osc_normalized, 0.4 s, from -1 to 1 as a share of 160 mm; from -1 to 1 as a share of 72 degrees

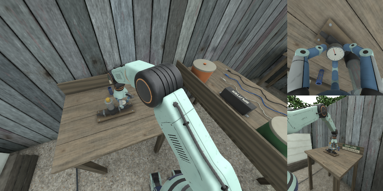R 517 306 97, 0 0 -100, -43 90 1, 51, tips 0 -33 146, 29 16 147, -29 17 146. Base. Camera 50 202 700, 65 -7 -76, -10 -99 0

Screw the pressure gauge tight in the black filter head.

[0.000, 0.000, 0.000, 0.008, -0.001, 0.369, 0.39, 0.000, -0.012, 0.001, 0.007, 0.005, 0.002, -0.001, 0.003, 0.000, 0.000, 0.000, 0.000]
